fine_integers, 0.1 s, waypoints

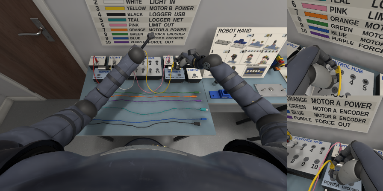R 580 -178 130, 4 57 -82, 100 -6 0, 1, tips 15 36 124, 16 59 126, 7 45 63, -10 43 57, -22 42 51. L 644 3 151, 37 -44 -82, -76 -65 1, 1, tips 14 -36 124, 16 -59 126, 7 -45 63, -10 -43 57, -22 -42 51. Base. Head 0 63. Camera 113 0 667, 45 0 -89, 0 -100 0
58007,-17818,13017,-19361,-18229,-6122,125,1467,3579,12421,1578,5887,12571,659,4520,6332,-1027,4285,5672,-2198,4175,5106,64433,342,15119,25207,-11599,7881,102,1414,-3612,12445,1627,-5897,12624,674,-4531,6338,-1024,-4297,5674,-2182,-4181,5146,0,0,0,-5,11008

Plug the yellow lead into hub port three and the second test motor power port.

58139,-17829,11998,-19164,-18383,-5987,0,1623,4329,12202,1691,5121,12335,638,4557,6308,-983,4325,5621,-2125,4093,5173,66453,333,14701,26366,-9706,8248,0,1668,-4638,12149,1763,-4836,12307,666,-4458,6301,-981,-4188,5648,-2207,-4175,5161,-5,0,-9,-2,11004
